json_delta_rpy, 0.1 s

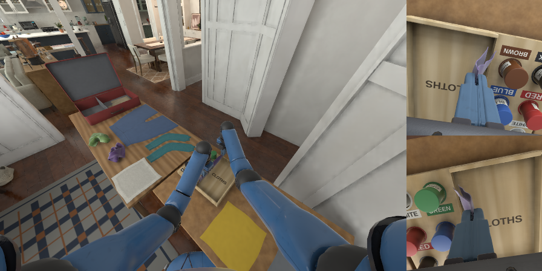R 675 -167 160, 0 0 -100, -67 -74 0, 2. L 529 -30 159, 0 0 -100, 68 74 0, 2. Base. Camera 107 -17 876, 72 -2 -70, -4 -100 -1

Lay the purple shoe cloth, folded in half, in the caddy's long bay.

{"right": {"grip": 0.00}, "left": {"grip": 0.00}, "base": {"forward": -0.8, "left": -0.4, "turn_left": -0.1}}
